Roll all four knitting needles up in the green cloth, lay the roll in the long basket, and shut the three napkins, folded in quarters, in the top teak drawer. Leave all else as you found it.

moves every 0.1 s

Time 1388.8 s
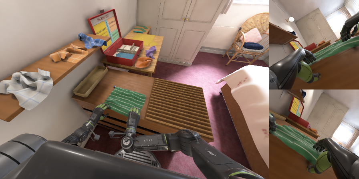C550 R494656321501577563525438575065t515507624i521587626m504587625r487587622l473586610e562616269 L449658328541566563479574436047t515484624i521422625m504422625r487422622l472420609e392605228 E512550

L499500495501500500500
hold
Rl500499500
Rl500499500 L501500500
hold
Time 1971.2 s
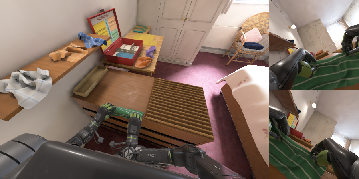C550 R497647312503557582518419555000t516542623i523554626m504552625r487557620l473549609e567624252 L464646323553556564482581444000t515458622i521441625m505445623r488438620l473438609e396607224 E512550

hold
hold
R501500500t501515494i497489495m500497498l499502500
R501501499t500502499i498498498m500504500r500503501l499506500
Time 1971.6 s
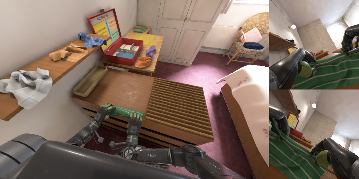C550 R497647312503557582518419555000t515542623i522555626m504553625r487557620l472550609e567624252 L464646323553556564482581444000t515458622i521441625m505445623r488438620l473438609e395607224 E512550

Rt500494501i499504499m500507500l499513501
R501501499t500485502i500510500m500513501r500509501l500514500
R500501499500499501500t500488502i500507500m500507501r500504500l501509500
R500501500t500487500i499513499m500510500r500509500l500510499
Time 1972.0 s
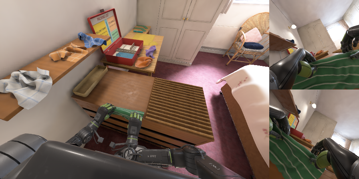C550 R497648312502557582518419555019t515530625i521564626m504564625r487564621l473565610e567625252 L464646323553556564482581444000t515457622i521441625m505445623r488438620l472438609e395607224 E512550

R501501500t500496500i500505500m500503500r500504500l500506500 Li499513496
R500501500500499501500t500494500i500506500m500506500r500507500l500508500
R499501501t500495500i500504500m500505500r500505500l500506500 Lm500503499
R498501502500499500500t500495500m500505500r500505500l500505500 Lt502483493i499513495
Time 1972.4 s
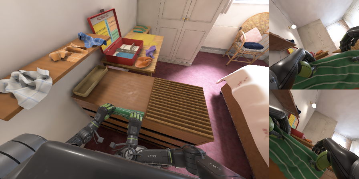C550 R497648312501557582519419556034t515523624i521572625m504571625r487572621l473574609e567625252 L464646323553556564482581444000t516457621i521441625m504445623r488438620l472439609e395607224 E512550

R496502502500498501500t500495500i500503500m500504500r500504500l500504500
R495502502501498501500i500503500m500503500r500503500
R495502503501499501500t500496500i500504500m500504500r500504500l500504500
R494502503501499501500
